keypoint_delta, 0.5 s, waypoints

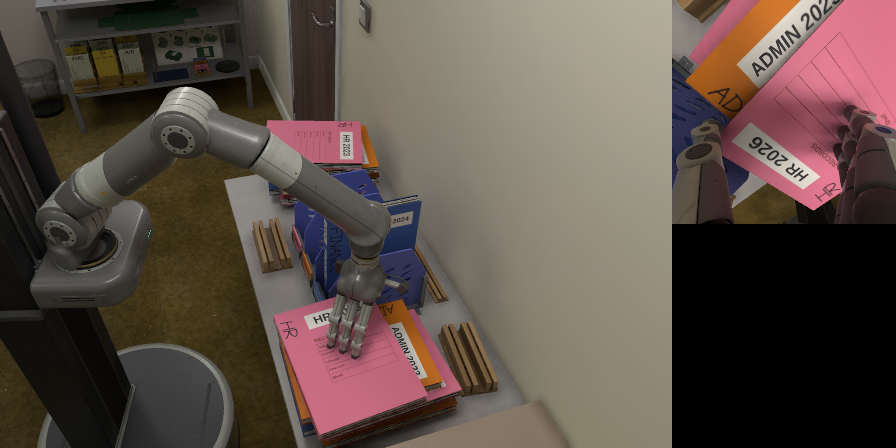R 66 1024 808, -2 100 -8, -44 -8 -89, 152, tips 0 -97 174, 30 88 179, 0 86 180, -30 86 179. Base. Camera 1181, 1 67 74, 100 -1 0

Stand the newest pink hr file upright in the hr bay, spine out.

R450509486466494522539506495t500508503i500505498m500509497r500509497 B500500499
